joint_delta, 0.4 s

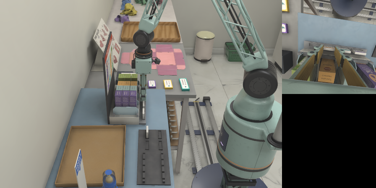R joints 19 29 131 0 20 -20, 556 -182 57, 0 0 -100, 0 100 0, 47. Torso joints 63. Camera 556 1067 914, 1 -83 -56, -100 -1 0

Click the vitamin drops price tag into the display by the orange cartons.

R500513503500484500492
